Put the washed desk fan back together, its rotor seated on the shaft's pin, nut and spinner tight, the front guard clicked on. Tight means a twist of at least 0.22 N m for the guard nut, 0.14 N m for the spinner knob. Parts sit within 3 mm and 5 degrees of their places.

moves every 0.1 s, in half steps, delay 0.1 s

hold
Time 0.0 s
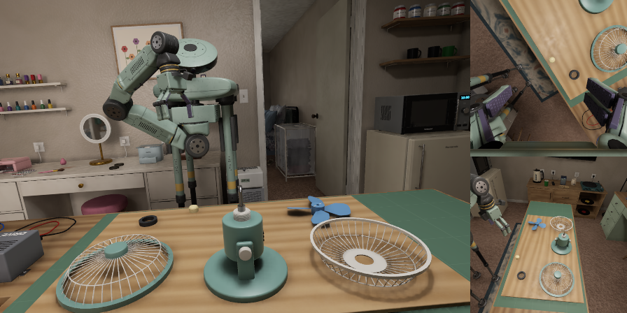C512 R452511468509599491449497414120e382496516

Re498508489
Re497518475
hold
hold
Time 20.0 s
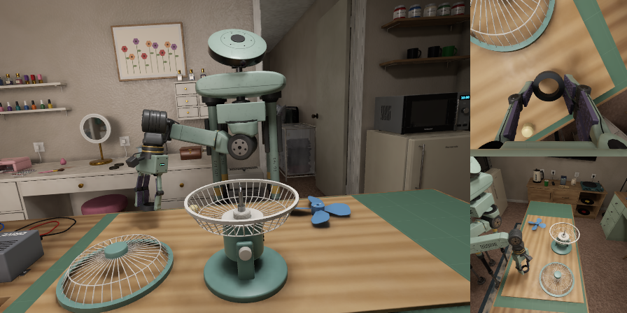C512 R432569432484597483413494549054e420524529

R533458467475480524500
R533458467475480524500
R533458467476480522500
R533458467476480522500
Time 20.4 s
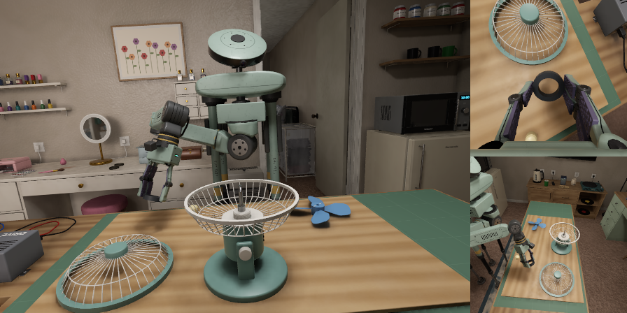C512 R439560425471589463408486537054e421521529

R533456467476480522500
R537456466478480522500
R542452461478478522500
R552448453484474519500
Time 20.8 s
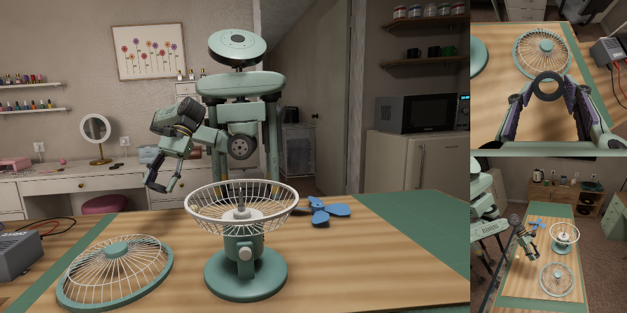C512 R446551418464575444407475526054e421519529

R559442444491470515500
R569442438498466512500
R571448438504468509500
R568460442513470505500e511476410
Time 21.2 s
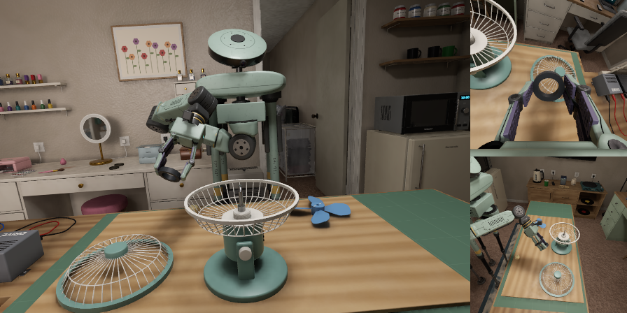C512 R460539406471569433406466507054e422513518

R566468443522472500500e510496392
R556480453529476495500e515498397
R548486460531480496500e521502398
R545490464531482496500e527506399
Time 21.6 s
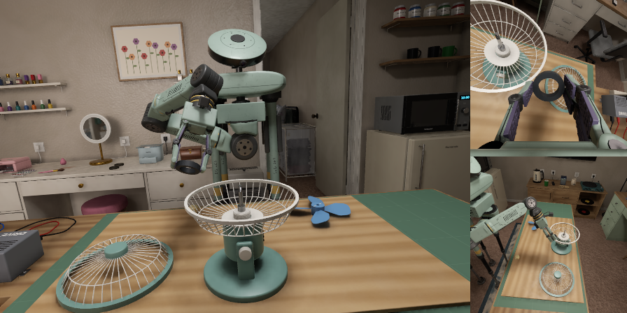C512 R473532394484580443407468482054e425510497

R545496464531482496500e536496407
R546500462533480498500e542486416
R545500464531480498500
R545500464531480498500
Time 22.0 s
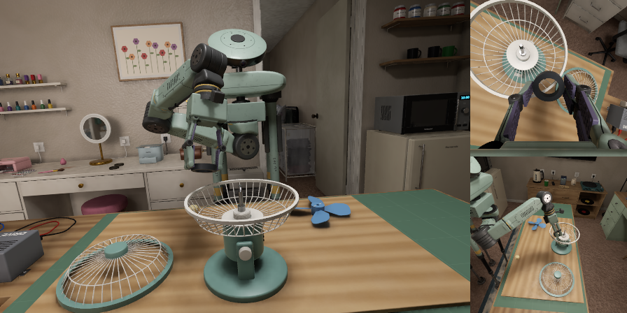C512 R483532386493592462410478462054e433509477

R543500463531480500500
R543500463531482500500
R543500463531482500500e575486427
R541502465525484499500e571490438
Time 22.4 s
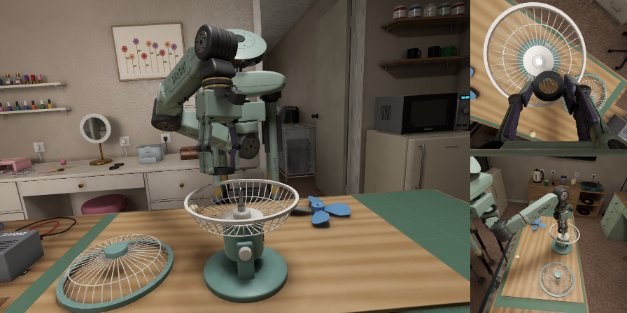C512 R491532379498598482416489447054e446506459

R536504468521486498500e565496447
R529508477513492498500e546504460
R519510485506496501500e527506477
R509508494
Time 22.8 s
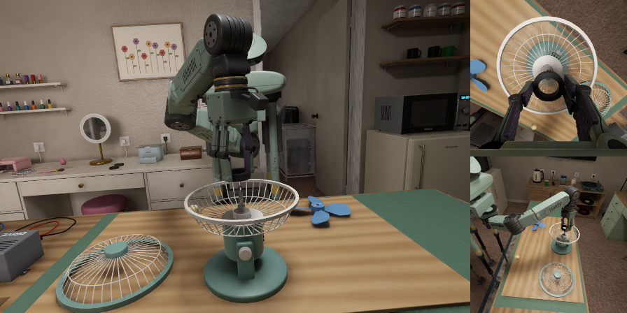C512 R499533373500600499422499438054e459505448

R503506496500498500500
hold
hold
hold
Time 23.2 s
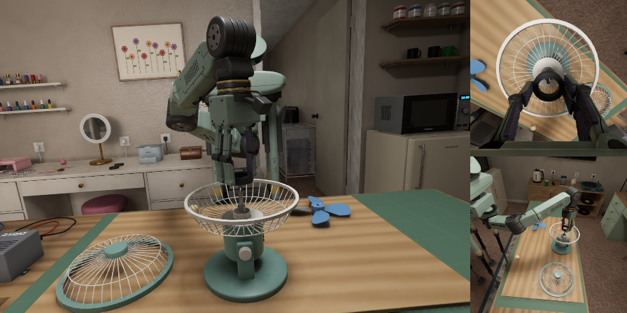C512 R500534372500600499423499437054e461506446

R500522500502500500500
R500544500
R500554500
R500552500
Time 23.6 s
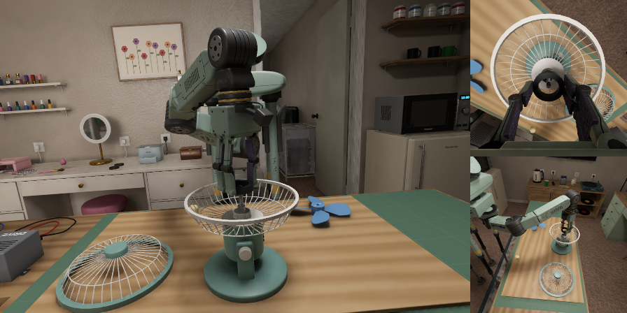C512 R500540372500600500423500437054e459508446

R500544500
R502532500
R502516500
hold
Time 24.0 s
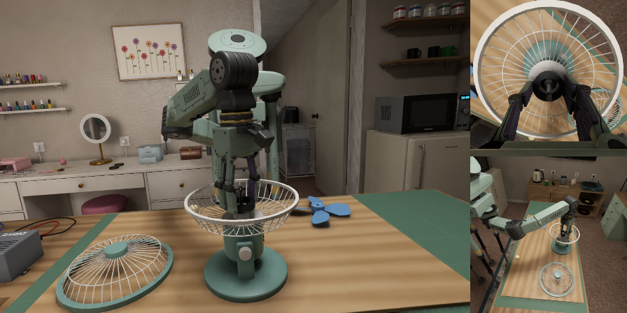C512 R500548372500600500423500437054e456513446

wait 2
R500502500
R498506500
R498508500
R500508500
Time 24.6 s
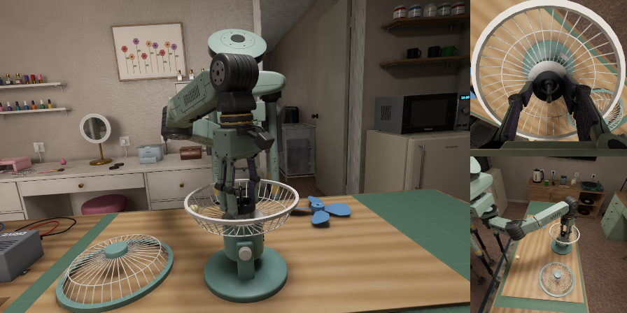C512 R500549372500600500423500437054e456513446

R500508500
R500510500
R500510500
R500508500
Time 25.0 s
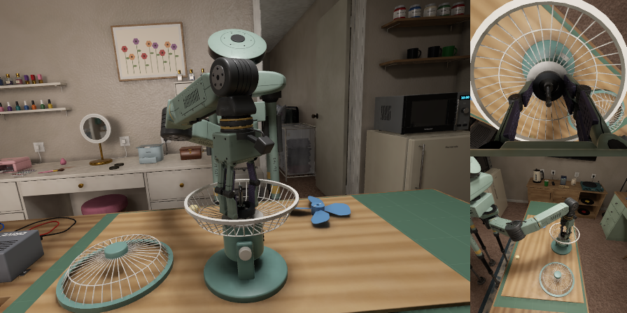C512 R500551372500600500423500437054e455514446

hold
hold
R500506500500524500500
R500506500500550500500
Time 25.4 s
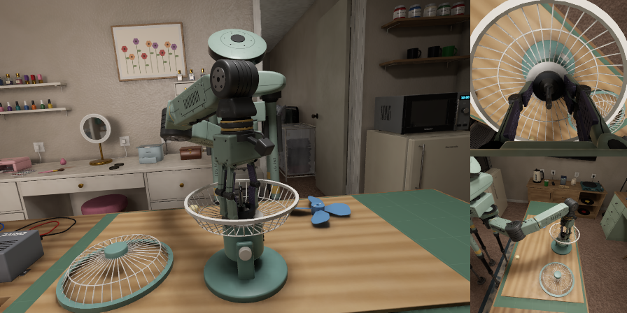C512 R500552372500600500422500438054e455514446

R500506500500578500500
R500506500500596500500
R500506500500602500500
R500506500500606500500
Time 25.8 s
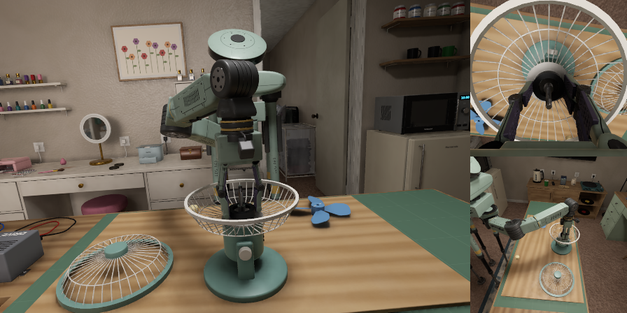C512 R500552372500600500400500493054e456512447

R500506500498606500500
R500506500498608500500
R500506500500608498500
R500506500500606498500e501488506
